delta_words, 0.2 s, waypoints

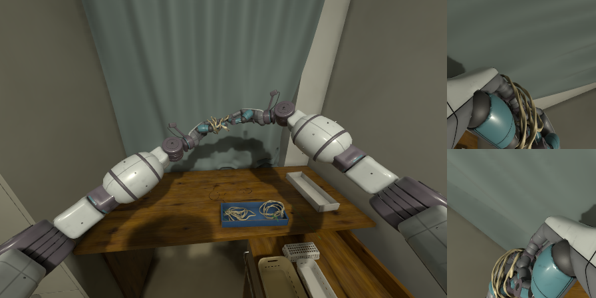R 18 166 685, -92 25 -29, -28 7 96, 0, tips 24 50 133, 28 65 135, 9 54 85. L -3 176 686, 96 -27 0, 0 0 -100, 7, tips 22 -45 152, 30 -73 154, 6 -72 154. Base. Head 0 24. Camera 769, 0 41 91, 100 0 0

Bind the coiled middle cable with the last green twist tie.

R left 4 up 10 away 1 tipaway 0t502509496i502491495m500500496 L right 0 open 4t499503501i500499500m500498500 B500500500 E500504
